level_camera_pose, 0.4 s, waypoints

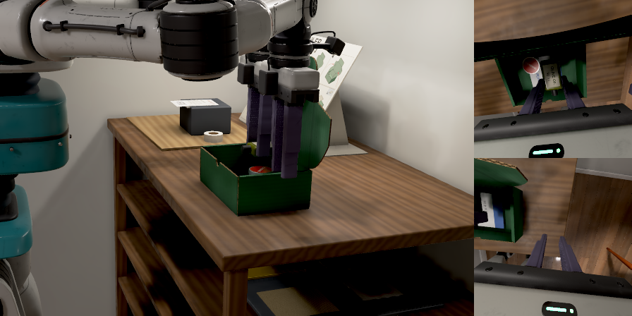R 88 307 1032, 1 100 0, 33 0 -95, 30. L 51 324 1224, -2 100 1, 35 2 -94, 41. Base. Camera 430, 1 27 96, 100 -3 0
R522577508501600500533500405030 L513581556498600501535502406041 B500500500

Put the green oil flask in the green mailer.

L514581554499600501535502407036
